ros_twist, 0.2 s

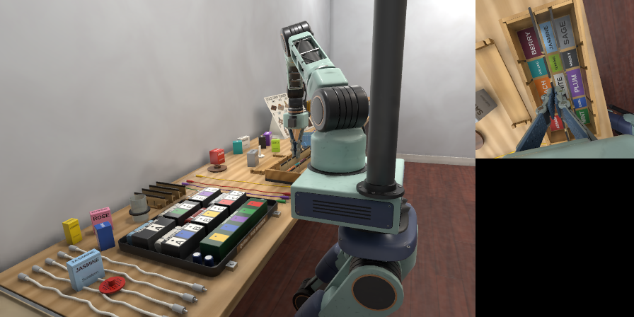R 311 -536 840, 1 0 -100, -100 9 -1, 3. Base. Camera -122 798 1235, 46 -84 -28, -88 -46 -7

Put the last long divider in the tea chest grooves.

twist: {linear: {x: 0.002, y: -0.001, z: -0.084}, angular: {x: 0.00, y: 0.00, z: 0.00}}
gripper: {position: 0.000}
cmd_vel: {linear: {x: 0.000, y: 0.000}, angular: {z: 0.00}}
